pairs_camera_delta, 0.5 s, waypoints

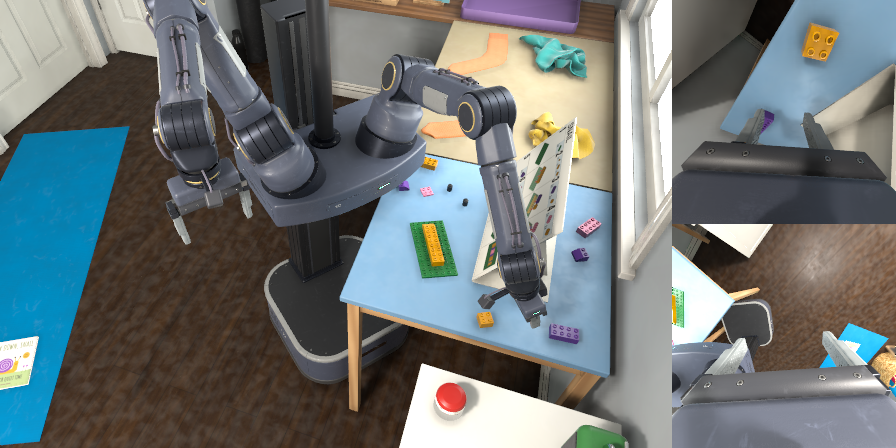R -218 -2 943, 3 65 76, -86 40 -31, 110. L 450 205 1205, 37 54 75, -23 -73 64, 56. Base. Camera 1886, -3 -66 -75

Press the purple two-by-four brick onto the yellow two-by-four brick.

R: position x=+1 y=-1 z=+0 rotation rx=-0.1 ry=+0.0 rz=+0.0 | L: position x=+91 y=+28 z=-6 rotation rx=+0.7 ry=+18.0 rz=+21.1 | base forward=+0 left=+0 turn_left=+0.0
